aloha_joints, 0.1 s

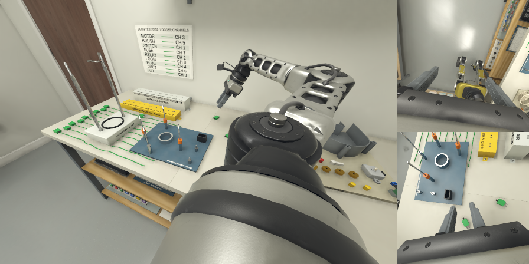R joints 89 116 -87 74 -65 80 -65, 228 -671 184, 44 17 -88, 36 -93 0, 30. L joints 156 40 -110 104 -37 104 -119, 299 164 442, 0 0 -100, 0 -100 0, 110. Torso joints 398. Base. Head -66 38. Camera 75 -79 484, 32 -72 -61, -91 -41 0
[2.719, 0.701, -1.922, 1.808, -0.649, 1.808, -2.078, 1.00, 1.558, 2.029, -1.513, 1.295, -1.137, 1.395, -1.131, 0.28, 0.398, 0.000, 0.000, 0.000, -1.153, 0.662]

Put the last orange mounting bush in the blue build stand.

[2.724, 0.703, -1.921, 1.812, -0.646, 1.809, -2.075, 1.00, 1.559, 2.033, -1.512, 1.298, -1.136, 1.395, -1.132, 0.28, 0.398, -0.006, 0.000, 0.000, -1.152, 0.662]
